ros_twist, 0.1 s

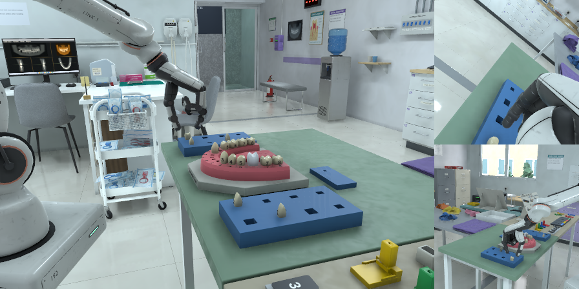R 360 421 78, 0 -1 -100, 92 40 0, 23, tips 21 35 177, 22 98 178, 9 62 105, -14 57 94, -30 55 85. Base. Camera 571 -543 301, -12 95 -28, 99 12 -2

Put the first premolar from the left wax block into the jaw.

twist: {linear: {x: -0.003, y: 0.000, z: -0.036}, angular: {x: 0.00, y: 0.00, z: 0.00}}
gripper: {position: 0.015}
thumb: {thumb_x: 0.001, thumb_y: 0.030, thumb_z: 0.000}
index: {index_x: 0.001, index_y: -0.028, index_z: 0.000}
middle: {middle_x: 0.000, middle_y: 0.000, middle_z: 0.000}
ring: {ring_x: 0.000, ring_y: 0.000, ring_z: 0.000}
little: {little_x: 0.000, little_y: 0.000, little_z: 0.000}
cmd_vel: {linear: {x: 0.000, y: 0.000}, angular: {z: 0.00}}
